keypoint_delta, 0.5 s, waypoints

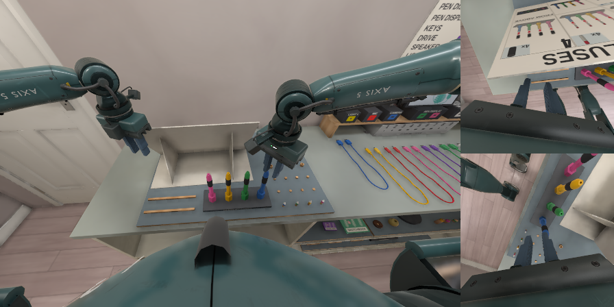R 116 344 270, 0 100 0, -69 0 72, 20. L -271 323 333, -1 100 1, 96 1 -29, 28. Base. Head -4 46. Camera 556, 0 71 70, 100 0 0

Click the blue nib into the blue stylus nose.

R570591491502500501498500497 L500500500 B500500500 E501500
